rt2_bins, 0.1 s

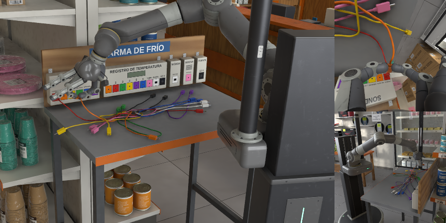R 489 627 94, 17 44 -88, -53 80 29, 6, tips 0 -17 157, 30 125 156, 0 13 159, -30 126 156. Camera -1175 636 687, 91 -20 -36, -20 -98 4

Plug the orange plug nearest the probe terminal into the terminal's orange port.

0 132 130 122 132 129 114 255 128 128 128 128 128 128 128 128 128 128 128 128
